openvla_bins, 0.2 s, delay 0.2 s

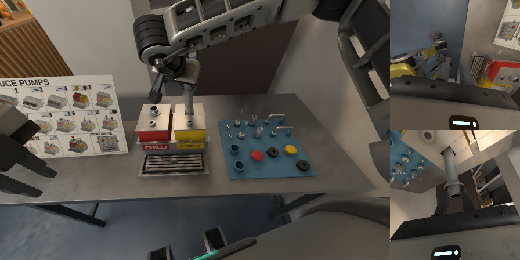R -22 -146 449, 23 3 97, -94 -26 23, 27. L -261 86 238, 0 66 75, 10 -75 66, 22. Base. Head -17 49. Camera 1267, 0 -66 -75

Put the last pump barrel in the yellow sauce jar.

128 138 140 128 128 128 39 128 128 128 128 128 128 51 128 128 128 128 128
